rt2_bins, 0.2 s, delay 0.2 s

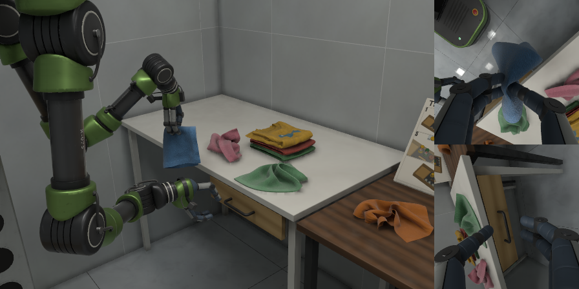R 470 -105 798, 77 -13 -63, -62 12 -78, 40, tips 0 -29 145, 12 29 146, -12 28 146. L 508 129 970, 3 -5 -100, 81 59 0, 2, tips 0 10 142, 12 -10 144, -12 -9 144. Base. Camera -183 -1054 1479, 54 75 -38, 80 -60 -5

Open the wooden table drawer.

0 141 140 116 128 118 132 183 128 129 128 128 127 128 128 128 128 126 141 127 128 128 128 255 128 128 128 128 128 128 128 128 128 128 128 128
